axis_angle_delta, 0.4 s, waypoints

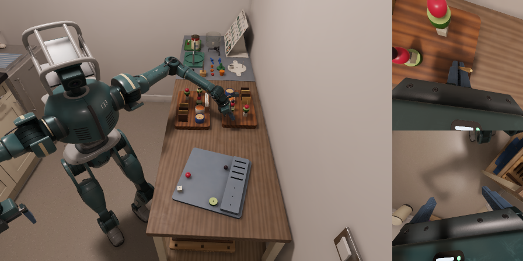R 333 -417 233, 0 0 -100, 0 100 0, 110. L 345 694 49, 36 35 -86, 69 -72 0, 3. Base. Camera 976 -233 1011, -51 50 -70, 70 72 0

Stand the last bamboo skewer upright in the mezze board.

right position: 0.0 0.0 0.0
left position: 0.0 0.0 -0.1; gripper: 2.1
base: 0.0 0.0 0.0
